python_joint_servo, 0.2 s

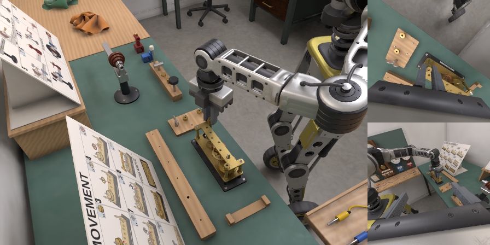R joints 46 44 -19 105 -60 83 -44, 411 -125 1196, -6 93 -35, 100 7 1, 110. L joints 68 53 -75 101 -103 89 -89, 446 254 943, 0 0 -100, -71 71 0, 14. Torso joints 476. Base. Camera 505 815 1536, 2 -68 -73, -100 4 -6
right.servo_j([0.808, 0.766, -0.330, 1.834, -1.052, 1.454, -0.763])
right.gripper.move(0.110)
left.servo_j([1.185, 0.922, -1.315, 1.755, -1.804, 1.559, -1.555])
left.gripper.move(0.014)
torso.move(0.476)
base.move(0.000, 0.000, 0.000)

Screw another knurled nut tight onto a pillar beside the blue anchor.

left.servo_j([1.199, 0.924, -1.334, 1.755, -1.798, 1.552, -1.918])
left.gripper.move(0.000)
